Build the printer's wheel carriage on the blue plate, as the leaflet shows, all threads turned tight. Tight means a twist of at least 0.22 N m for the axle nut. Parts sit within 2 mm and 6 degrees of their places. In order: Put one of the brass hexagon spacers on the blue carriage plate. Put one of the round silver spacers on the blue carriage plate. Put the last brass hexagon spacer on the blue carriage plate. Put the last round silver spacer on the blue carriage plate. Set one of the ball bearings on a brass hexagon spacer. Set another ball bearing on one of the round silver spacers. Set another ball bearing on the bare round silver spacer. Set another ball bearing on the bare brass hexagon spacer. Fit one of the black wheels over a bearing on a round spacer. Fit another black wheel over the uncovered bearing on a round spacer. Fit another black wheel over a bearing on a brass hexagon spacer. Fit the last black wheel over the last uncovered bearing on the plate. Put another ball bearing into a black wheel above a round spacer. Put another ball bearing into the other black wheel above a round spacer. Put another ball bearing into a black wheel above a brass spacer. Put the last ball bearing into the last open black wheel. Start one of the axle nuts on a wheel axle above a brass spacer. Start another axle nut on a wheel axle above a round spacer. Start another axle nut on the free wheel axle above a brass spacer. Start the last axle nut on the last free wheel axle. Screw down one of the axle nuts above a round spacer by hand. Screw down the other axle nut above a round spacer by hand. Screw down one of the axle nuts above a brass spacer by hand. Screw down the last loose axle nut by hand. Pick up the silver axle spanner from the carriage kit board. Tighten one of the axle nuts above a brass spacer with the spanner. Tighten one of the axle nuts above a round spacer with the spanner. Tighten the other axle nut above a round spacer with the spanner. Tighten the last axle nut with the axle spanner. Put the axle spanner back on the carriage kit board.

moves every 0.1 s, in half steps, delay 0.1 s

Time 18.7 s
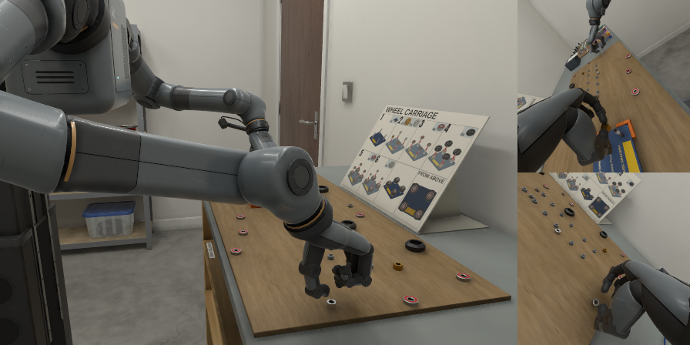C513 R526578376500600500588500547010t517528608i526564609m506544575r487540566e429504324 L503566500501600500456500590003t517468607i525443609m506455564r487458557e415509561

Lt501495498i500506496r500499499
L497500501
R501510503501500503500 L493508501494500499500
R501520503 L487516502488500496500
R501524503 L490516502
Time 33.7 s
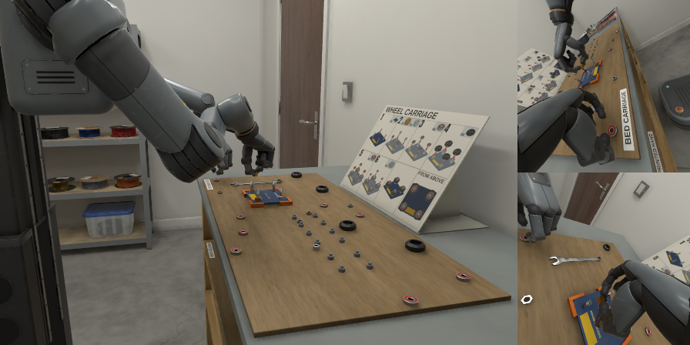C513 R498568518501600499563500578003t517532607i525557609m506545564r487542557e471529410 L466576564501600500438500578015t517475607i526433609m506456574r487459566e378487564

hold
hold
R494508503
R485514508
R488514505t500505499r500501499
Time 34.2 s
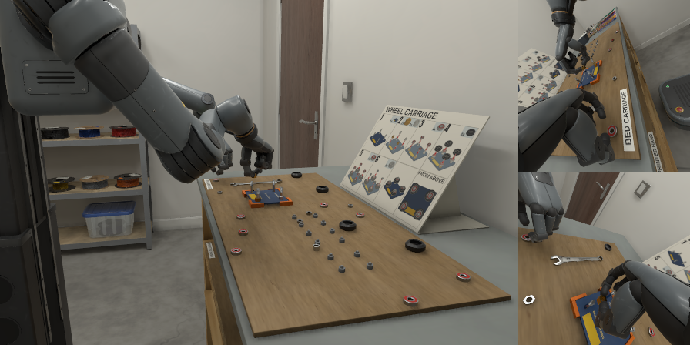C513 R496570519501600499563500578003t517532607i525557609m506545564r487542557e470529411 L466576564501600500438500578015t517475607i526433609m506456574r487459566e378487564

R496512503
R500510500
R500508500t501506498i500493496
R501508498
R498508499
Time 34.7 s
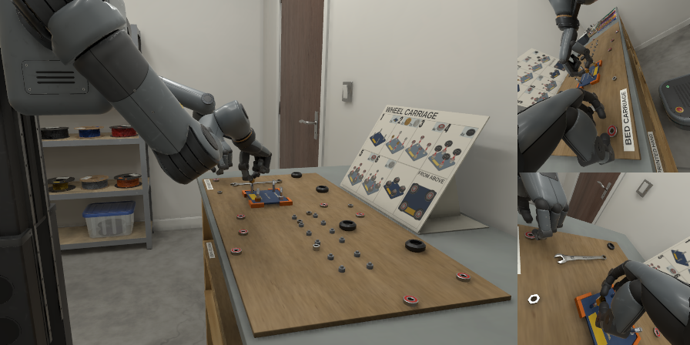C513 R496572519501600499563500578003t517532607i525556609m506545564r486543556e469530411 L466576564501600500438500578015t517475607i526433609m506456574r487459566e378487564

hold
hold
hold
R501516498t502509497i500492496r500500501
R500530500t502510496i499491495
R500532500e504498497
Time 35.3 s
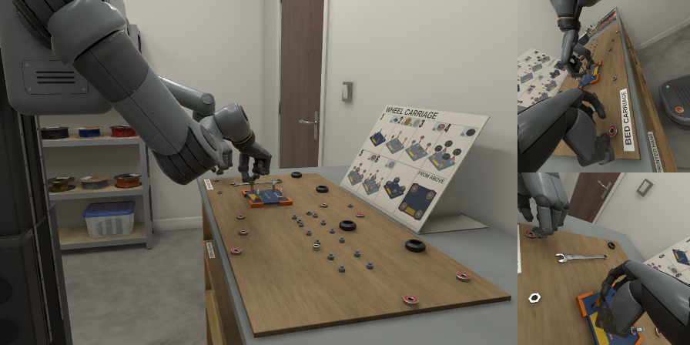C513 R496575519501600499563500578003t517532608i525556609m506545564r486543556e468530411 L466576564501600500438500578015t517475607i526433609m506456574r487459566e378487564

R500524500t501508497i499493497e511494497
R501516498t501503499i500498499
R501510498t500499500i500501500
R500506500t500498500i500502500
Rt500497500i500502500
